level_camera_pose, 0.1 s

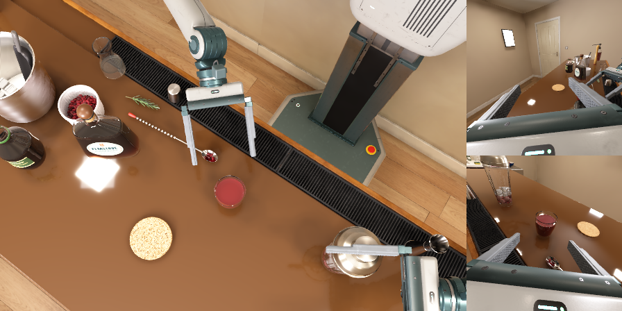R -14 896 307, 14 50 -85, -99 0 -16, 128. L 180 722 1, -99 14 6, 5 -5 100, 128. Camera 961, 1 95 32, 100 -1 0
R497724327514550415401500484128 L545681250401514506505495600128

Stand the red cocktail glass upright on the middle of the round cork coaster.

R499729315514550414401500484118 L545681250401513506505495600128
